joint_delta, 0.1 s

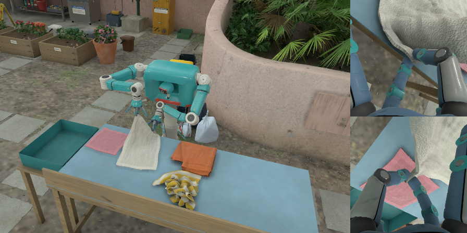R joints 76 49 -61 116 86 -97 82, 411 -158 1003, 7 0 -100, 100 -2 7, 1, tips 0 -7 122, 83 0 119, 0 8 122, -85 0 118. L joints 43 3 -86 105 -11 -107 -86, 338 -50 828, 77 -2 -64, 64 -1 77, 0, tips 0 15 122, 88 0 115, 0 2 124, -88 0 115. Torso joints 460. Base. Camera 1985 535 2095, -82 -21 -54, -28 96 5

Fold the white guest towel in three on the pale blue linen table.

R500500500500500500500499t500511493i501500498m500484490r500500500 L506518546541554491469500t500492496i498500501m500517490r502500501 B500500500
